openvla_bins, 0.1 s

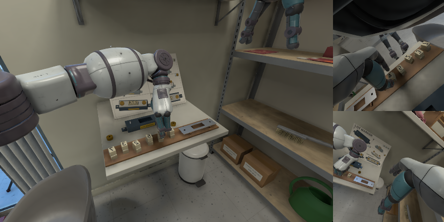R 266 -193 381, 0 86 51, -30 -49 82, 119, tips 21 -14 152, 30 130 154, 6 130 155. L -22 72 549, 0 86 51, -24 -49 84, 19, tips 21 -30 153, 23 -86 155, 9 -54 93. Camera 398, 0 -86 -51

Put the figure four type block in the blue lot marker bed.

128 128 128 128 128 128 255 128 128 128 128 128 128 128 128 128 128 131 129 128 128 128 43 128 128 128 128 128 128 128 128 128
